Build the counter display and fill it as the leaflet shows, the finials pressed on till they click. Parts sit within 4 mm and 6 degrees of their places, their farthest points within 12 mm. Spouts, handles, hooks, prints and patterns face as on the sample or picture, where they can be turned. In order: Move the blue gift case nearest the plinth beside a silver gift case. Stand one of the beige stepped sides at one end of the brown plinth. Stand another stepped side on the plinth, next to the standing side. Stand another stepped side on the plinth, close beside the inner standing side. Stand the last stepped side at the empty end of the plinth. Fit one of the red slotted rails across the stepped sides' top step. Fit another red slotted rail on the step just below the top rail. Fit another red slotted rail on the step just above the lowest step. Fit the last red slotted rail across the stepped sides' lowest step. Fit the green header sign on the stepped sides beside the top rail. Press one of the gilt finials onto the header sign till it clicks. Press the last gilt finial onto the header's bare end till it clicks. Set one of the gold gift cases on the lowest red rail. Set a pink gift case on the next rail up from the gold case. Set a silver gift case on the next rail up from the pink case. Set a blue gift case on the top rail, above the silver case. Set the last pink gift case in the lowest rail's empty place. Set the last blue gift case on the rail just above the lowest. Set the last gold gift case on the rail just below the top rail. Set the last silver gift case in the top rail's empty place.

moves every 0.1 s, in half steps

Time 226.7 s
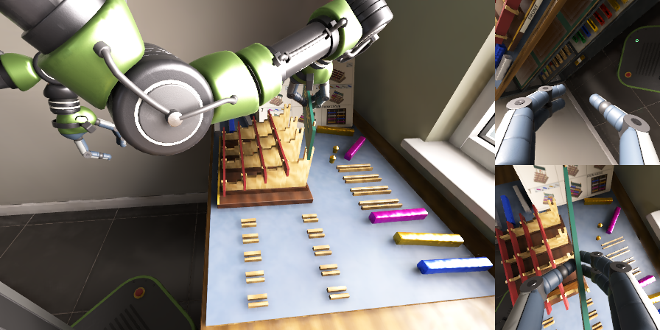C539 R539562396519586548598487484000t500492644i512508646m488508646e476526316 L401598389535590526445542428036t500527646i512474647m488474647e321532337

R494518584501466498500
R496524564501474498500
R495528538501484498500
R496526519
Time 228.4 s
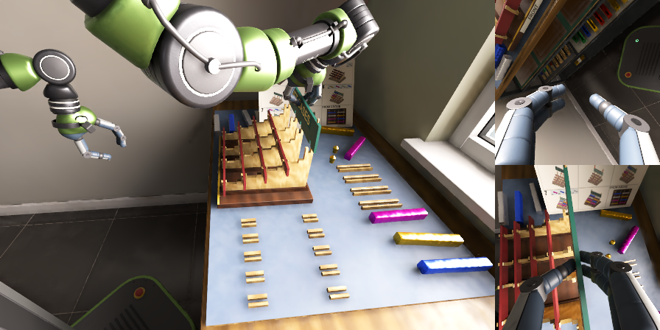C539 R538569409511585551599487502000t500492644i512508646m488508646e482518326 L401598389535590526445542428036t500527646i512474647m488474647e321532337

R497504498
R497508498499496502500
R498512499
R498512499
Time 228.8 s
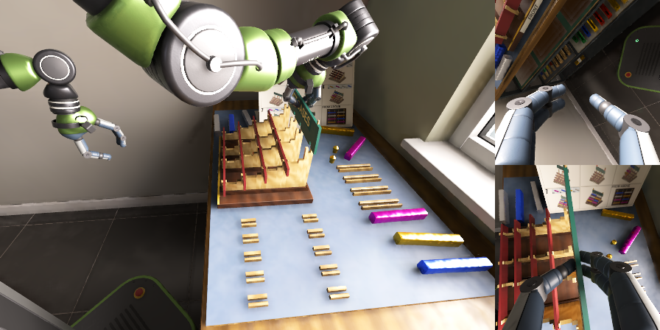C539 R537570409509586551599487503000t500492644i512508646m488508646e483518326 L401598389535590526445542428036t500527646i512474647m488474647e321532337

R498514499
R497514498
R497512498
R497512498
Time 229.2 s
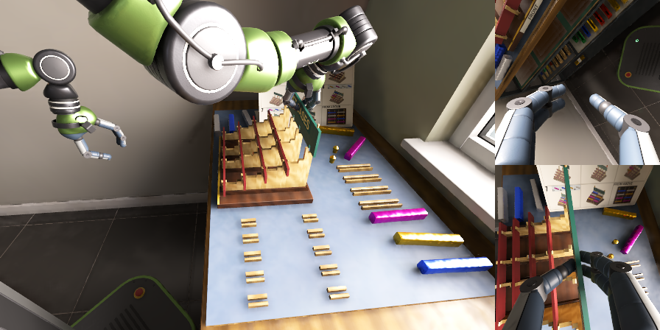C539 R537573409509586551599488504000t500492644i512508646m488508646e483517326 L401598389535590526445542428036t500527646i512474647m488474647e321532337

R498514499
R498516499
R498516499
R498516499
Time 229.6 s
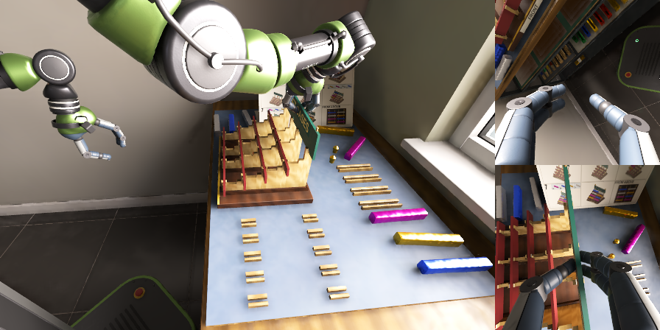C539 R537575409509586551599488504000t500492644i512508646m488508646e483517327 L401598389535590526445542428036t500527646i512474647m488474647e321532337

R498516499
R497518498
R497524498500500500500
R498528496
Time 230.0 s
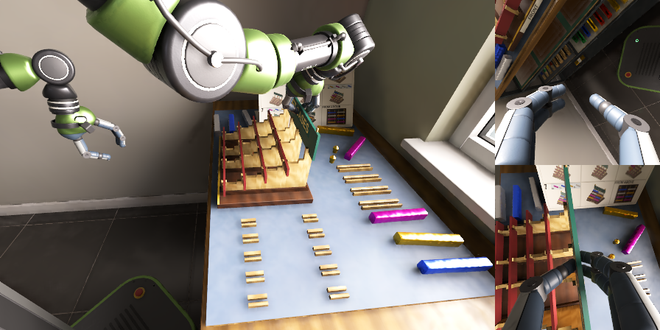C539 R538575409509585551599487504000t500492644i512508646m488508646e483517327 L400598388535590526445542428036t500527646i512474647m488474647e321532337

R500500500t500530480i500475486m500474486
R499500502
R499500502
hold
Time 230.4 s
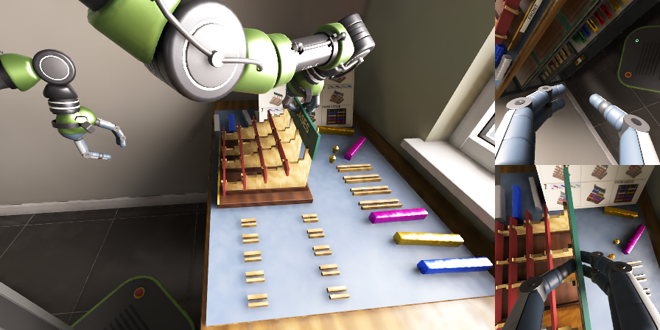C539 R538575409509586551599487504000t500492643i512509646m488508646e483517327 L401598389535590526445542428036t500527646i512474647m488474647e321532337

hold
hold
R494500501
R493498503500500497500
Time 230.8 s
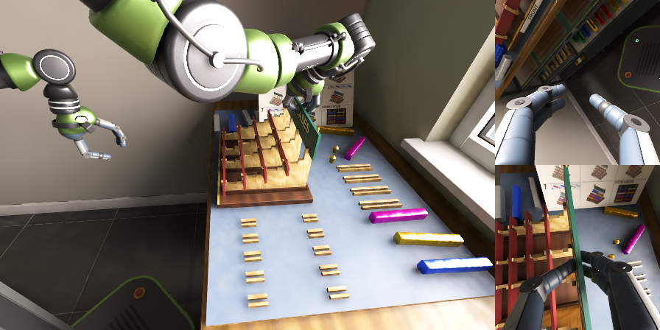C539 R538575409509586551599487503000t500492643i512509646m488508646e483517327 L401598389535590526445542428036t500527646i512474647m488474647e321532337

R493496503501500496500
R494496505
hold
R497500505
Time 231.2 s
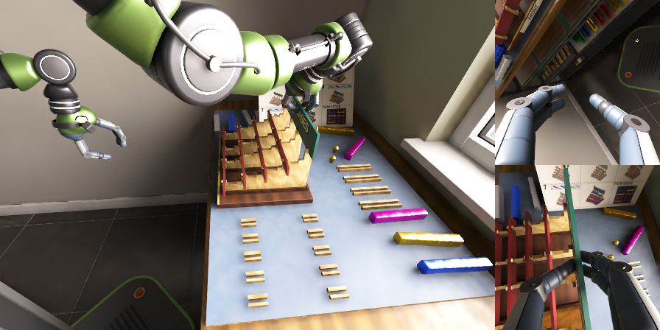C539 R537575410511585551599486503000t500492643i512509646m488508646e482518327 L401598389535590526445542428036t500527646i512474647m488474647e321532337

R496506502
R497510500
R497514500
R497518500
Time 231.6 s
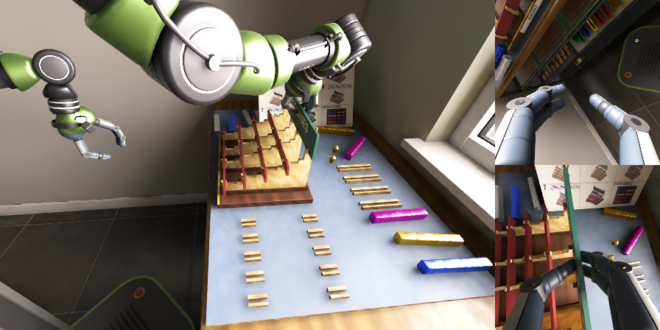C539 R537575410511585551599485503000t500492643i512509646m488508646e482518327 L401598388535590526445542428036t500527646i512474647m488474647e321532337

R497520500
R497518500
R497514498
R497516498
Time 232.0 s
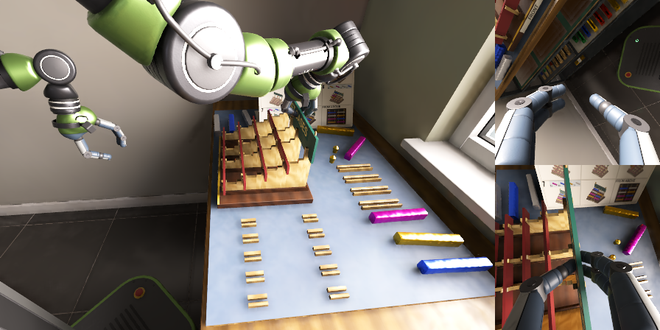C539 R537579410511585551599485503000t500492643i512509646m488508646e483517327 L401598389535590526445542428036t500527646i512474647m488474647e321532337

R497516498
R497518498t500529481m500473485
hold
hold
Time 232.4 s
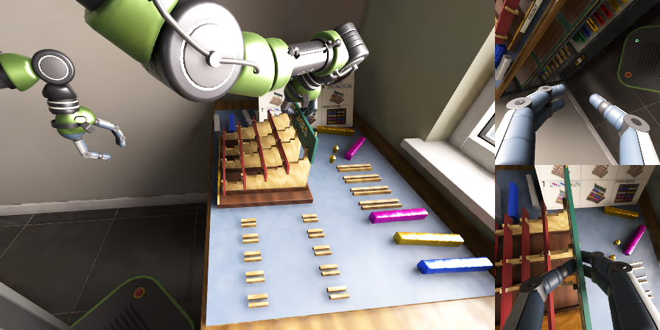C539 R537579410511585552599485503000t500493643i512509646m488508646e483517327 L400598388535590526445542428036t500527646i512474647m488474647e321532337

R500500500500500500500
hold
hold
hold
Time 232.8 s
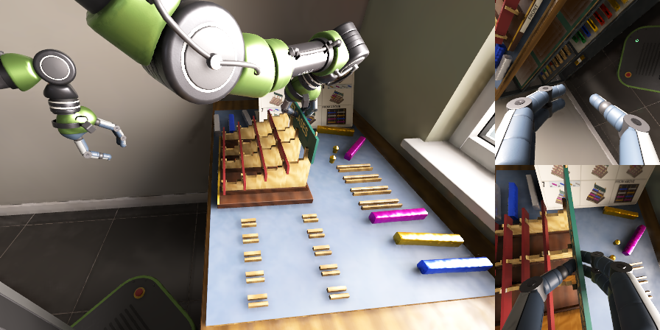C539 R537579410511585552599485503000t500492643i512509646m488508646e483517327 L401598389535590526445542428036t500527646i512474647m488474647e321532337

hold
hold
R496502499498500499500
R496504499t500523487i500480490m500479489
Rt500508496i500493497m500492497
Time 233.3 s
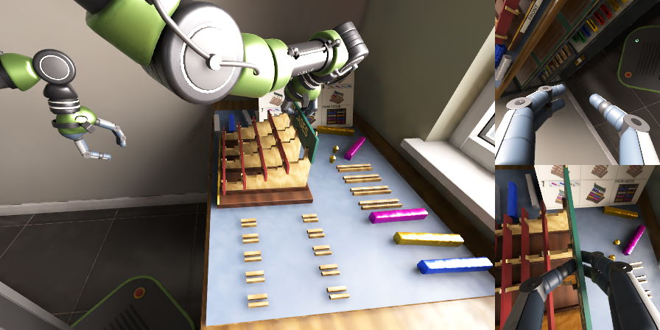C539 R537579410512585551599484503000t500492643i512509646m488508646e482518327 L401598389535590526445542428036t500527646i512474647m488474647e321532337

Rt500499500i500501500m500501500
Rt500498500i500502500m500502500
Rt500497500i500502500m500503500
Rt500496500i500503500m500503500
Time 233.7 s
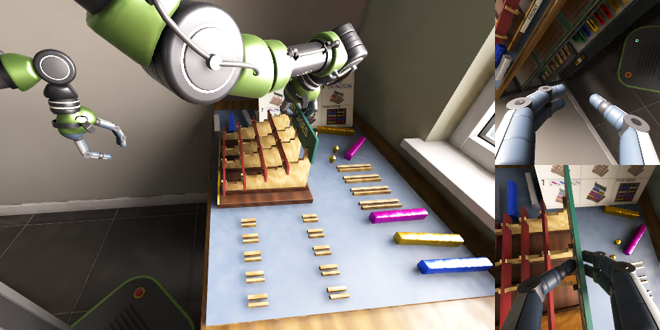C539 R537580410512585551599485503006t500489643i512512646m488512647e482518327 L401598389535590526445542428036t500527646i512474647m488474647e321532337

Rt500493501i500505500m500505500
Rt500495502i500504500
R497496498
R497488498t500498501
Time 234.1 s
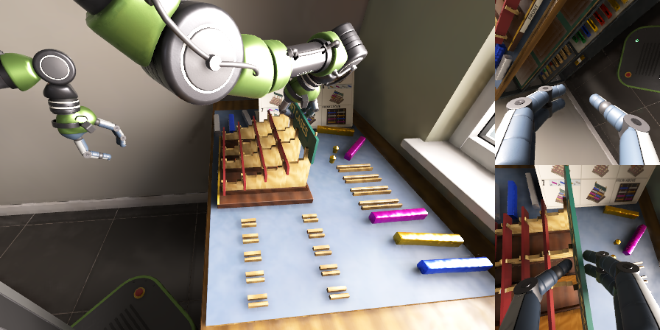C539 R537579410512585551599484503015t500484645i512516646m488516647e482518327 L401598389535590526445542428036t500527646i512474647m488474647e321532337

R498476496
R498456489500500497500
R499440477499500492500
R495432452499502484500
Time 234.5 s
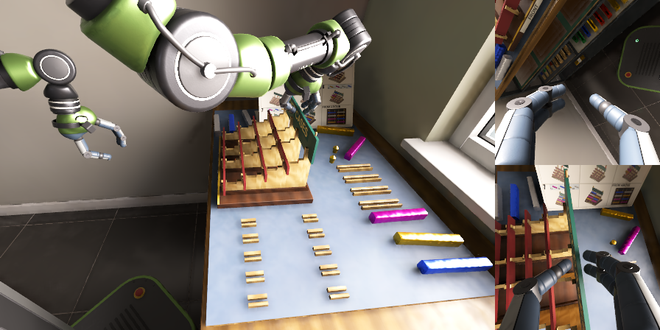C539 R537573408514585551598482503017t500483645i512516646m488516647e481519325 L401598389535590526445542428036t500527646i512474647m488474647e321532337

R489430426497502476500
R478434401499504467500
R469440385499504463500
R456452375500508458500
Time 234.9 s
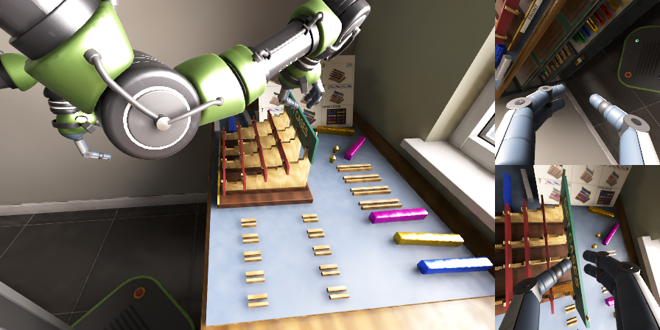C539 R535563395527582550595468502017t500483645i512516646m488516647e470529315 L401598389535590526445542428036t500527646i512474647m488474647e321532337

R450462374500510456500
R448472377500512456500
R450480384500512456500
R454486399501512461500
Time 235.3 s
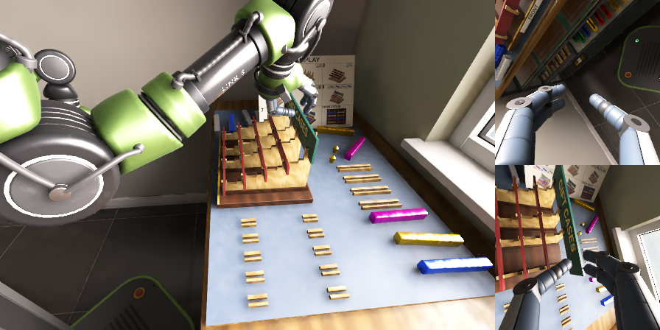C539 R527558373551571548582443496017t500483645i512516646m488516647e451538299 L401598389535590526445542428036t500527646i512474647m488474647e321532337

R462492416500510468500
R471494440502508477500
R482496460502506484500
R491498479
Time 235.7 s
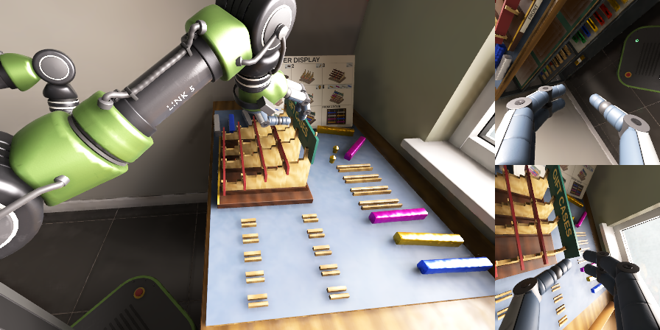C539 R523557363562563546574433492017t500483645i512516646m488516647e437539289 L401598389535590526445542428036t500527646i512474647m488474647e321532337

R495498489
hold
hold
hold
B502501504
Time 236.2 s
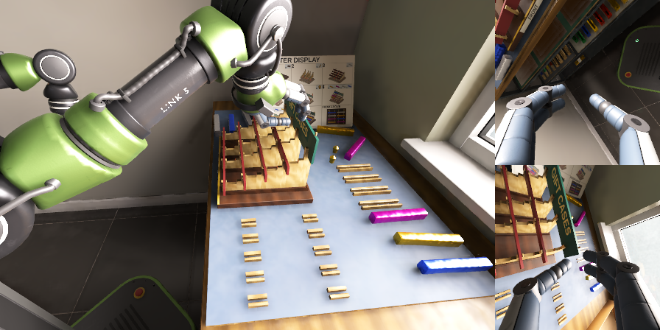C539 R523557362563563546573433491017t500483645i512516646m488516647e435539288 L401598389535590526445542428036t500527646i512474647m488474647e321532337

B506503516
B513506532
R499500504498500499500 B520508548
B525511560
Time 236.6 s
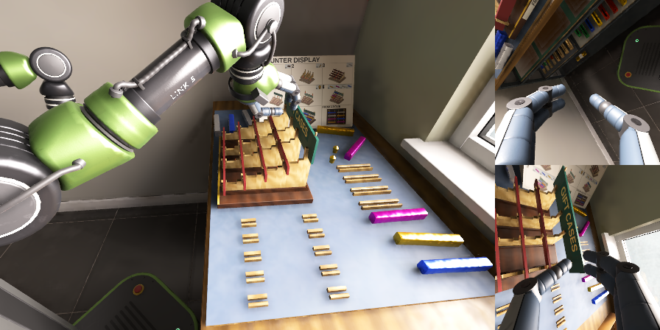C539 R519556378559562551574433497017t500483645i512516646m488516647e438539298 L395597394533590529451542424036t500527646i512474647m488474647e320532337

B528513568
B528514570
B527513567
B524511560
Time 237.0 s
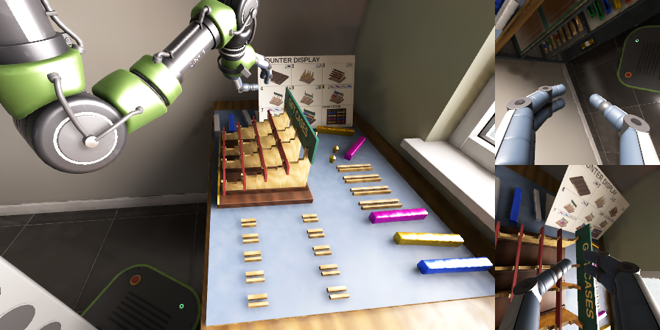C539 R505557419548563561573432513017t500483645i512516646m488516647e442539322 L380598410526590534467542415036t500527646i512474647m488474647e318532337

B519509548
B512506533
B506503516
B505499511
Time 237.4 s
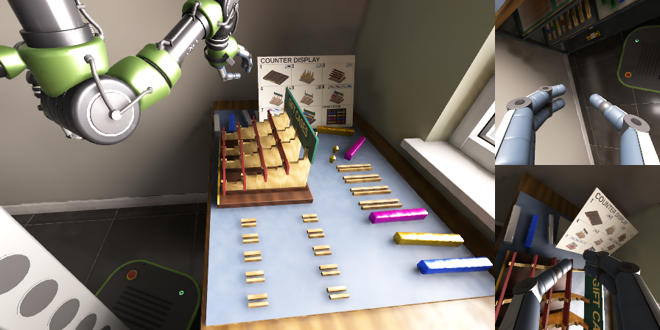C539 R493556438541563566571432520017t500483645i512516646m488516647e441539334 L370598415523590537477542412036t500527646i512474647m488474647e317532336

B509497519
B517495536
B525493552
B532492563
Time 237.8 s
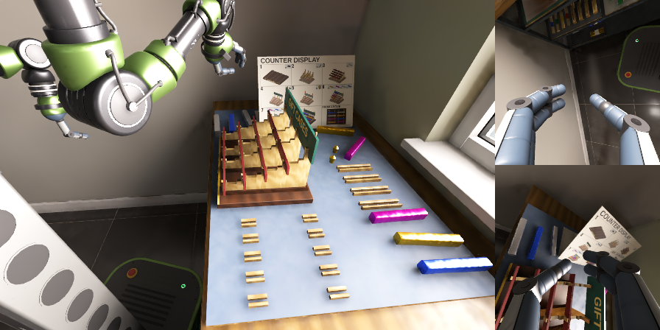C539 R489556447536562569569432525017t500483645i512516646m488516647e444539346 L367597416520590539483543411036t500527646i512474647m488474647e320532336

B535492568
B535492569
B532493566
B527494558
